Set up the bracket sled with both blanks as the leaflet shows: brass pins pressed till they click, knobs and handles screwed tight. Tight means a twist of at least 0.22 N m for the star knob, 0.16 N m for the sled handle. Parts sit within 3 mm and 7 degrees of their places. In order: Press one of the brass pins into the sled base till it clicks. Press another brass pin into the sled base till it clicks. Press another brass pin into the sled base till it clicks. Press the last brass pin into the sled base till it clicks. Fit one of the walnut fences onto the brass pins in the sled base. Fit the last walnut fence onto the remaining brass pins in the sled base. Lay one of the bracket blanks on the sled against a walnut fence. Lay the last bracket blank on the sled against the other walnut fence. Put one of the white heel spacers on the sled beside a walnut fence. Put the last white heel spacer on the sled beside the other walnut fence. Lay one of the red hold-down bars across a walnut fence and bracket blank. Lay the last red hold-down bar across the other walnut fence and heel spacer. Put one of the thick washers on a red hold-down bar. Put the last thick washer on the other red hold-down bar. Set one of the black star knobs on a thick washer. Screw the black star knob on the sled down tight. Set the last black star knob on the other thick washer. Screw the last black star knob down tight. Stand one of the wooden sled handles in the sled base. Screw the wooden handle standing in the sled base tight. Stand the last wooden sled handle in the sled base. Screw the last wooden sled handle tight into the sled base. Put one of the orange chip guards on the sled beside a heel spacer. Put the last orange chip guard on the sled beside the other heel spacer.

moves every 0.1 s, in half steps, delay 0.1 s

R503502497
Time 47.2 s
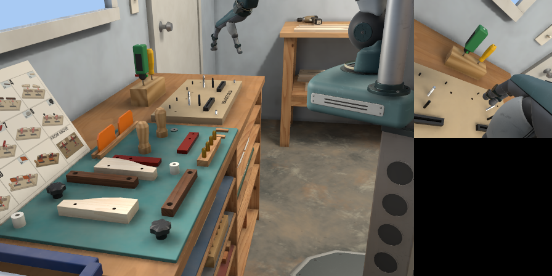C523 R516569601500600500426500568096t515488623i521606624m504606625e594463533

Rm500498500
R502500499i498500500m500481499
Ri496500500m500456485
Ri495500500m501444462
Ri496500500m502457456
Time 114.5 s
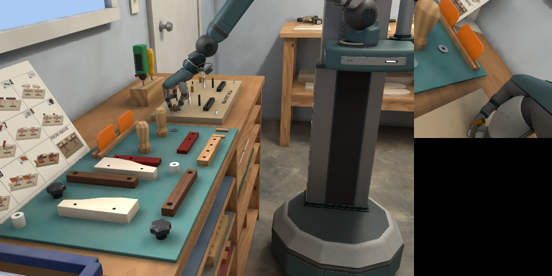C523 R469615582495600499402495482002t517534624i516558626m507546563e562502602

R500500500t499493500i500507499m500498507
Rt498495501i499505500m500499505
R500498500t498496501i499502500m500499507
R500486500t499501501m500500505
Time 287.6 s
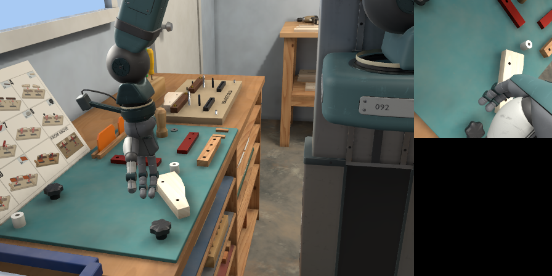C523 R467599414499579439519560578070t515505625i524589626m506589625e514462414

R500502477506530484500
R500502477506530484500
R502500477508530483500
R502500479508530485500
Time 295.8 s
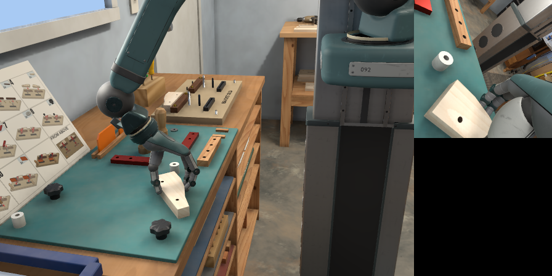C523 R479616446500598482593506535047t515515624i524577625m507575625e513490448

R499440498486482508500
R498454499482474511500
R494462500480472512500
R494464502480470512500
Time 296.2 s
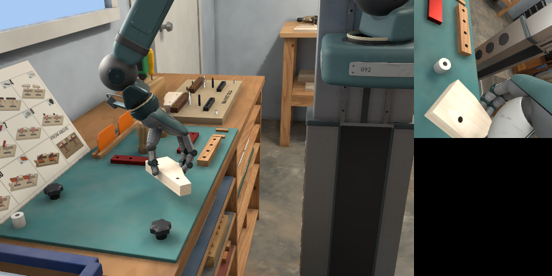C523 R477604446497596470586517547047t515515624i524577625m506575625e517478449

R496466501482470511500
R496470499482470511500
R496472499485470513500
R496474499485470513500
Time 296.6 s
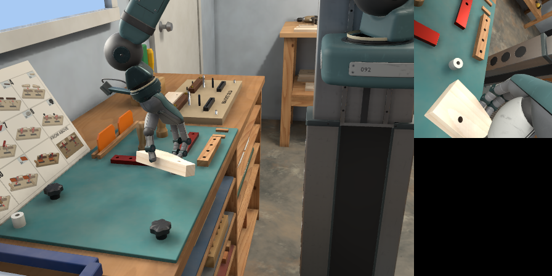C523 R476596446497590457571532562047t515515624i524577625m506575625e522470451

R494476500485468514500
R494480502487468514500
R494482502489468513500
R494484502489468513500
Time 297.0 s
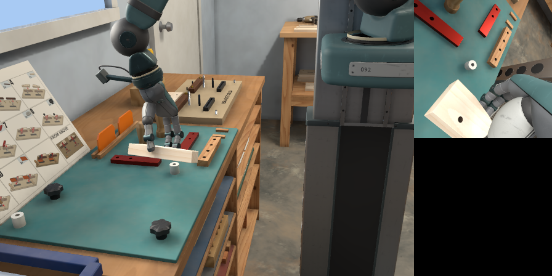C523 R474591445500585447551546573047t515515624i524577625m506575625e526464453

R494486500491468513500
R494486500491468513500
R494490502492466515500
R494492502494466514500
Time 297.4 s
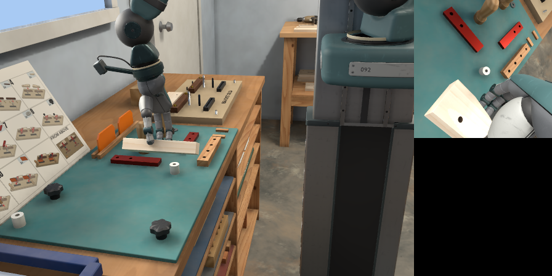C523 R472588445506581441526556579047t515515624i524577625m506575625e529460454

R494492502496466514500
R494492500496466514500
R494494500497468513500
R494496500498466515500
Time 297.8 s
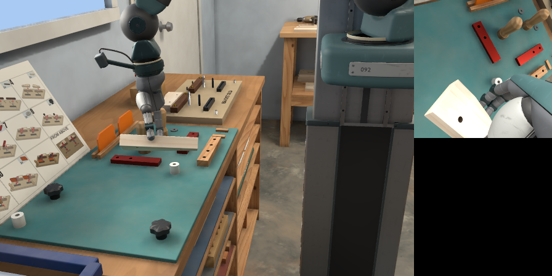C523 R470586445513579440499561580047t515515624i524577625m506575625e531458455

R494498500498466515500
R494498500500466515500
R495498497502466514500
R495500497502466514500
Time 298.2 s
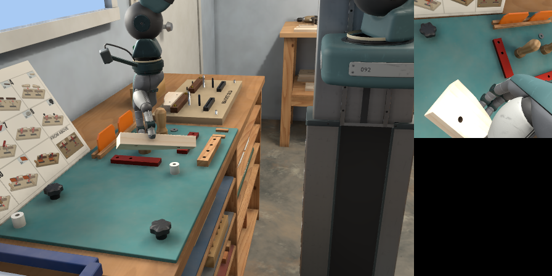C523 R468585445520580443472560575047t515515624i524577625m506575625e532456455

R495500495502466514500
R495498495504466513500
R494498493504466513500
R494500493504468513500
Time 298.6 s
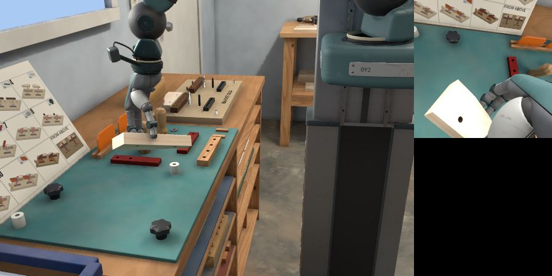C523 R467585445526583450447555564047t515515624i524577625m506575625e533456456

R496500493506468515500
R496500493506466515500
R495500491508466514500
R497500490508468514500
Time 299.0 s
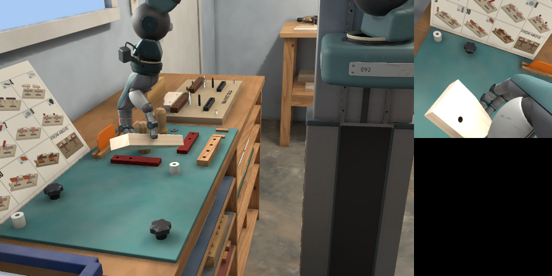C523 R465585445529587461427546550047t515515624i524577625m506575625e533455455

R497500490508468514500
R497500488510468514500
R497500488510468514500
R497502488512468513500
